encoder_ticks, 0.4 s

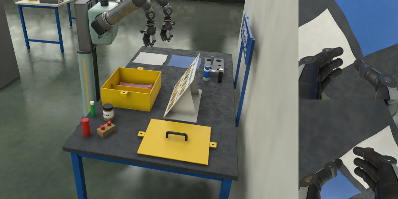R joints 127 17 -108 120 -67 28 54, 406 -32 189, -1 -1 -100, -75 66 0, 20, tips 0 -20 145, 23 18 147, 0 18 147, -23 18 147. L joints 127 21 -122 100 -66 31 -56, 535 114 189, 1 0 -100, 75 -67 1, 20, tips 0 20 145, 23 -18 147, 0 -18 146, -23 -18 147. Torso joints 666. Base. Camera 584 -2185 912, -7 87 -49, 100 9 1
3490,2238,823,3411,1285,2361,2668,20,0,-20,145,23,18,147,0,18,147,-23,18,147,3498,2285,657,3191,1294,2395,1416,20,0,20,145,23,-18,147,0,-18,146,-23,-18,147,666,0,0,2048

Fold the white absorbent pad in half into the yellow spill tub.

3490,2240,822,3411,1285,2361,2667,21,0,-20,145,23,18,146,0,18,146,-23,18,147,3498,2282,657,3189,1293,2396,1416,20,0,19,145,23,-18,147,0,-18,147,-23,-18,147,666,-18,6,2164
